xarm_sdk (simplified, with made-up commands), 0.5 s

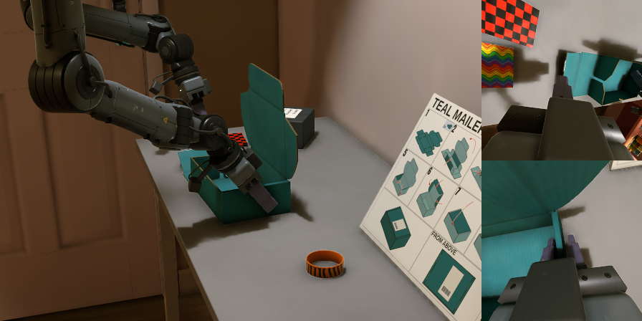R 418 -136 35, 59 2 -81, 3 -100 0, 25. L 394 251 77, 21 -39 -90, 0 -92 40, 0. Base. Camera -63 -1580 706, 27 90 -36, 95 -30 -4
right.set_servo_cartesian([418.3, -136.1, 34.6, -179.9, -36.1, 1.9])
right.set_gripper_position(227)
left.set_servo_cartesian([393.7, 251.4, 77.5, 156.0, -10.9, 4.8])
left.set_gripper_position(0)
base.move(0.0, 0.0, 0.0)

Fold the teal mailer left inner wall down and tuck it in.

right.set_servo_cartesian([418.5, -136.3, 34.5, -179.9, -36.1, 1.9])
left.set_servo_cartesian([393.8, 257.0, 47.4, 151.2, -10.4, 7.7])
base.move(0.0, -0.1, 0.0)
